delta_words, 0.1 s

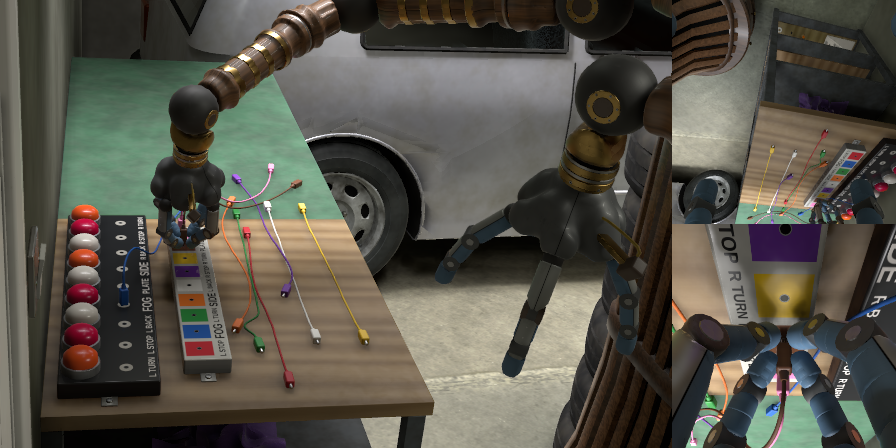R -198 826 1699, -6 96 29, -83 -21 51, 17, tips 0 -18 179, 17 0 179, 0 19 180, -19 0 179. L 287 562 1050, -9 98 19, -35 15 -93, 195, tips 0 110 179, 110 0 179, 0 -110 179, -110 0 179. Base. Camera 885, 4 42 91, 100 -10 0

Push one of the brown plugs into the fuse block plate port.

R up 1 away 1 tipnear 9 tipright 2 close 15t500499500i500500500m491485492r515509492 L right 0 tipaway 0 B500500500
